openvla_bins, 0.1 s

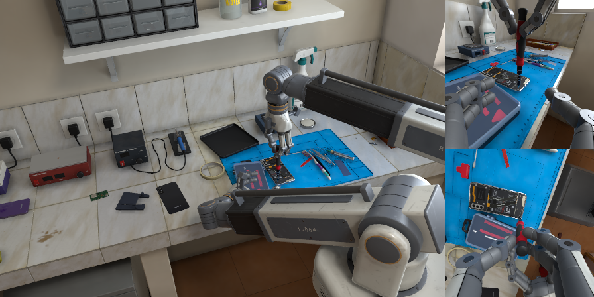R 170 7 1250, 7 81 58, 56 45 -69, 6, tips 0 -13 145, 12 12 146, -12 9 147. L 130 108 1253, 66 -29 69, 75 35 -56, 69, tips 0 44 145, 12 -42 147, -12 -43 147. Camera 896, -7 -81 -59

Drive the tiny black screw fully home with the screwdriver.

128 129 129 128 128 128 0 128 128 128 128 128 128 128 128 128 128 128 128 128 128 128 141 128 128 128 128 128 128 128 128 128
